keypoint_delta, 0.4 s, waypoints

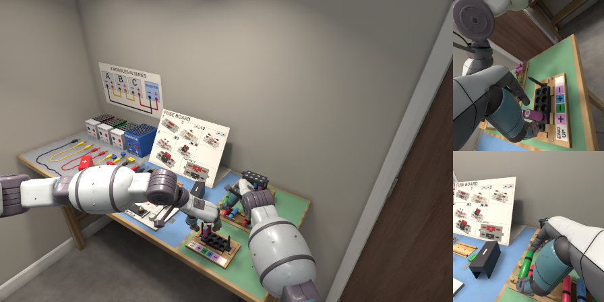R 31 660 753, -52 78 34, 41 -13 90, 39, tips 21 17 153, 21 97 155, 9 56 79. L -47 682 625, 4 95 29, -100 4 0, 25, tips 21 -26 153, 22 -89 155, 9 -55 93. Base. Camera 1622, 2 50 86, 100 -4 0

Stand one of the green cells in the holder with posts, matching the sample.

R507470437501486538461459507t501513499i501488499m500499501 L498425565487509440494510460t500500500i500501499m500500500 B500500500
